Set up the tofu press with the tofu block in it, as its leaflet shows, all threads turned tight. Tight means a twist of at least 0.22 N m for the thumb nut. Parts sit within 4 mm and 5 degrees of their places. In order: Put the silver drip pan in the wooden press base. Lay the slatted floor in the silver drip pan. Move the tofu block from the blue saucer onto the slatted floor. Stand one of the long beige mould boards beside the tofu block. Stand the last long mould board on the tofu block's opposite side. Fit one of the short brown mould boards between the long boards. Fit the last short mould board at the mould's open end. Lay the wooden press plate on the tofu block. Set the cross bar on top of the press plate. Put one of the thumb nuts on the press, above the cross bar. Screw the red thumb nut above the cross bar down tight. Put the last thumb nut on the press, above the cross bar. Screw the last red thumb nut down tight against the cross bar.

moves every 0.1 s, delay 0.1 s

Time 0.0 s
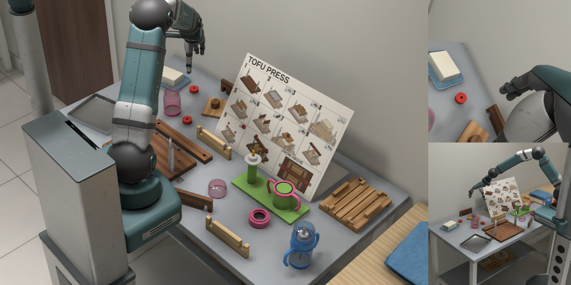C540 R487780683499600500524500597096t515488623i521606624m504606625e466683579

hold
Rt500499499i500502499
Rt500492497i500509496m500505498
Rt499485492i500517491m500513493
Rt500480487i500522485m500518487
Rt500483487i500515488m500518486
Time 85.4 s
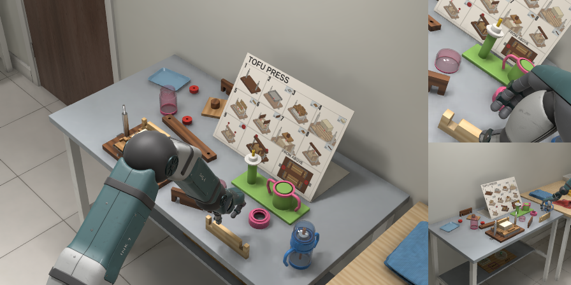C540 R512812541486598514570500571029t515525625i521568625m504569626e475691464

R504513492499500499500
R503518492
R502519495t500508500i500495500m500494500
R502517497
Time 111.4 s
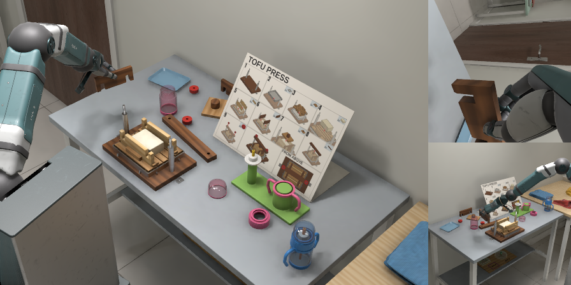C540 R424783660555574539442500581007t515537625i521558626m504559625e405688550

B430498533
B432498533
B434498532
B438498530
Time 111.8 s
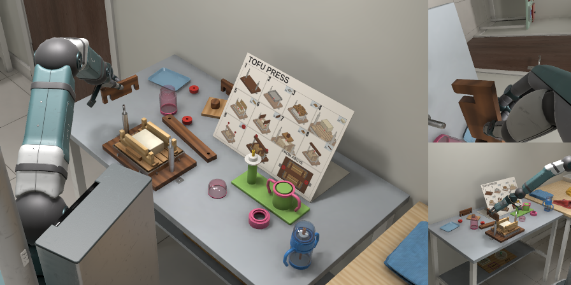C540 R430783648551574544435500576007t515537625i521558626m504559625e423688535

B443498527
B450499524
B456499520
R500500501 B464499517
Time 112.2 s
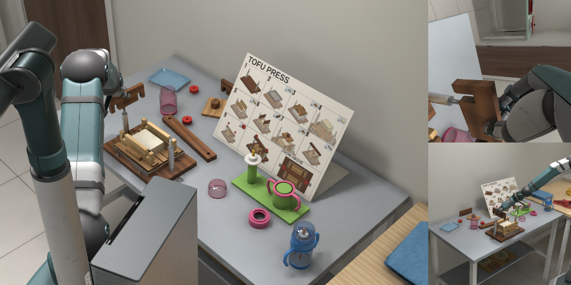C540 R437783638547574548429500571007t515537625i521558626m504559625e438688524

B472499514
B481500508
B490500504
hold
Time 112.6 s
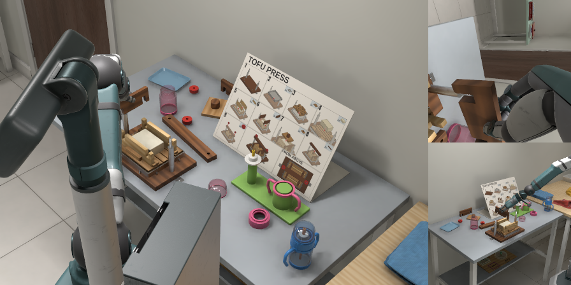C540 R440783634546574549427500569007t515537625i521558626m504559625e445688521

hold
R500500500
Rt503517494
hold
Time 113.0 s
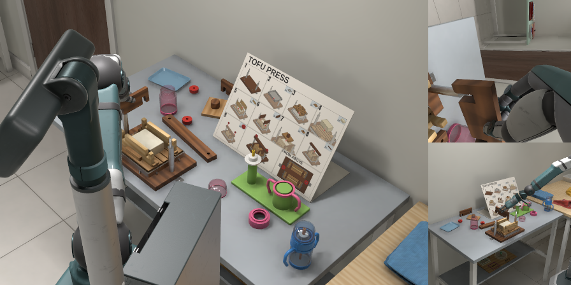C540 R440783634546574549427500569007t515537625i521558626m504559625e444688521

hold
R502512501501501501500
R504525502501502502500
R504530502
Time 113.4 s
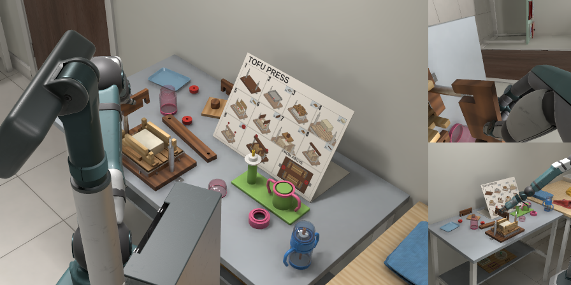C540 R440788634546574549428498570007t515537625i521558626m504559625e445691523

R502529501
R500523499
R500516499
R500508500
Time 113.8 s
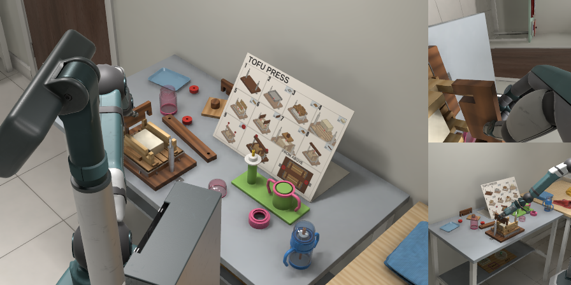C540 R441798634546574549428498570007t515537625i521558626m504559625e444697526

hold
hold
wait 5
R501509500
R501517500
